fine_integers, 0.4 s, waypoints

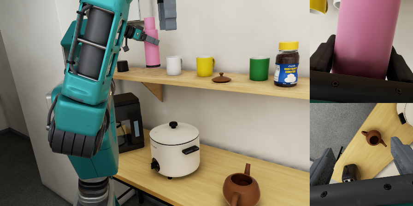R 284 9 1388, 0 0 -100, 0 100 0, 94. L 307 603 1307, 87 19 -45, -21 98 0, 77. Camera 167 -676 1394, 9 95 -31, 99 -12 -8
28366,861,138772,-17,-31406,1,9400,30718,60265,130682,-2194,20232,1333,7725

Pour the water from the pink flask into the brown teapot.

28377,778,138782,-21,-31409,-18,9400,31495,49823,129215,199,20332,-264,6748
